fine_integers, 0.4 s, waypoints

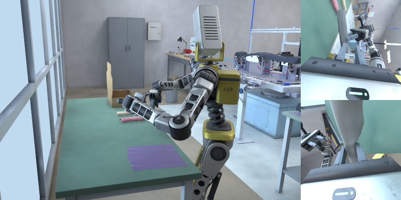R 352 16 138, 0 83 -55, 0 -55 -83, 30. L 371 138 204, -5 -96 -29, -31 -26 91, 27. Base. Camera 27 1472 580, 21 -95 -25, -97 -23 2
35237,1575,13812,-21566,32,-33,2967,37149,13806,20416,18424,-3268,1722,2674,0,0,0

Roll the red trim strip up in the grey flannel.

36438,1596,11255,-23129,21,-38,2265,37470,15026,20152,20031,-4633,2470,2674,1,0,3
